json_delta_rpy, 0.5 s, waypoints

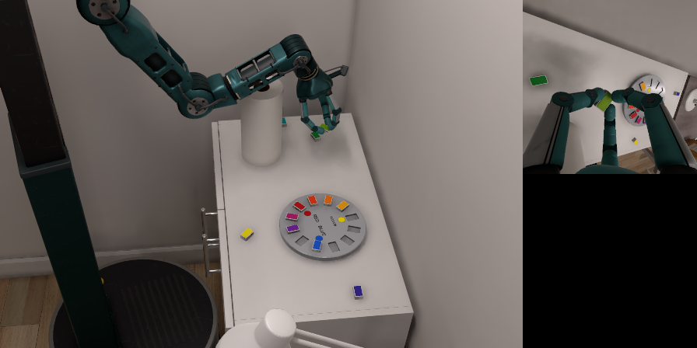R 585 -85 136, 20 -43 -88, -54 -80 27, 16, tips 0 -18 151, 10 6 149, -16 10 152. Base. Camera -79 -1288 1255, 27 67 -69, 93 -37 0

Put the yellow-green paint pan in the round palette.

{"arm": {"position": {"x": -27.1, "y": -184.5, "z": -50.8}, "rotation": {"roll": -1.9, "pitch": -3.3, "yaw": 10.9}, "grip": 0.01, "thumb": {"thumb_x": 0.0, "thumb_y": 4.5, "thumb_z": -2.0}, "index": {"index_x": 0.6, "index_y": 0.3, "index_z": -0.5}, "middle": {"middle_x": 6.8, "middle_y": -3.9, "middle_z": -3.5}}, "base": {"forward": -0.1, "left": 0.0, "turn_left": 0.0}}
